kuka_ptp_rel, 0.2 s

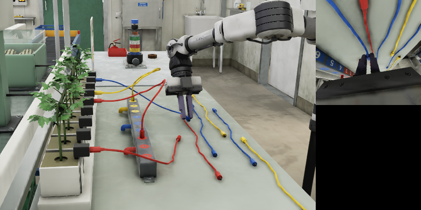R joints -23 102 108 102 93 100 21, 715 -98 48, 8 53 -85, -99 15 0, 11. Torso joints 672. Base. Camera 1233 958 432, -35 -89 -29, -93 36 2

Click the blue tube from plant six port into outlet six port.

PTP_REL {A1 -4.61, A2 0.59, A3 -7.73, A4 0.86, A5 -6.77, A6 -2.07, A7 -4.84}
GRIP(0.0)
